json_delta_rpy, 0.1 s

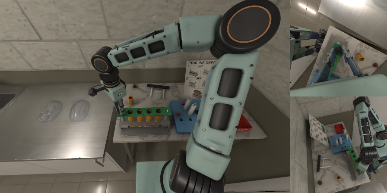R 332 253 191, 0 0 -100, 75 66 0, 27. Base. Camera -1 133 647, 68 -2 -74, -3 -100 0

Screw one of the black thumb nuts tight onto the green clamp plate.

{"arm": {"position": {"x": -0.5, "y": 0.0, "z": 0.0}, "rotation": {"roll": 0.1, "pitch": 0.0, "yaw": -8.0}, "grip": 0.15}}
